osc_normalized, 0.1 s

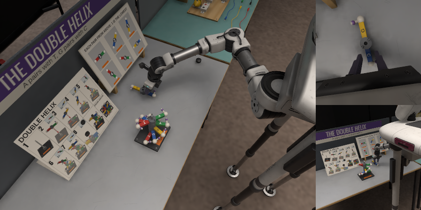R 785 -57 807, 26 1 -97, -1 -100 -1, 36. Base. Camera 386 610 1803, 26 -50 -83, -89 -45 0

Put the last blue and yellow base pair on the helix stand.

[-0.002, 0.000, -0.040, 0.000, 0.000, 0.000, 0.34, 0.000, 0.000, 0.000]
